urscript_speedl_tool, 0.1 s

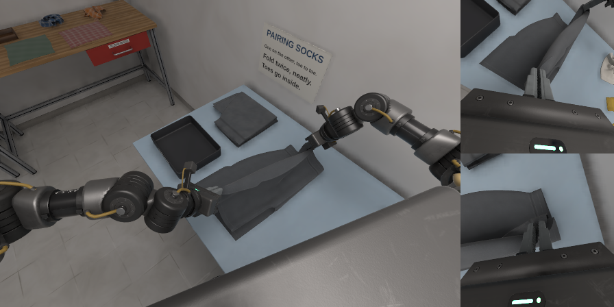R 309 642 511, -14 93 35, 87 -6 49, 8. L -40 581 283, 46 70 55, 85 -18 -49, 4. Base. Head -20 54. Camera 1593, 0 81 59, 100 0 0

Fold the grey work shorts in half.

speedl(in_tool([-0.074, 0.015, -0.073, 0.02, 0.32, 0.00]), a=5) # right
rq_move(243) # right
speedl(in_tool([-0.012, 0.149, -0.061, 0.10, 0.16, 0.16]), a=5) # left
rq_move(250) # left
set_base([0.000, 0.000, 0.00])
set_head([0.00, 0.00])
